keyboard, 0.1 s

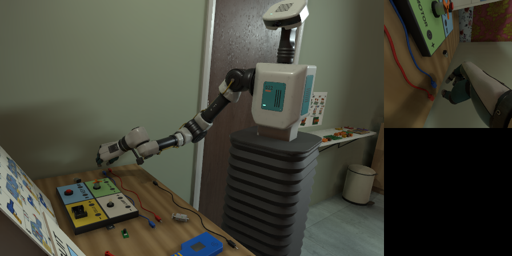R -362 451 1119, -42 71 56, -80 0 -60, 9, tips 15 30 124, 15 63 125, 6 44 74, -10 40 66, -22 39 59. Base. Camera 501, 2 22 97, 100 -7 0

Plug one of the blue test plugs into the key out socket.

> f4
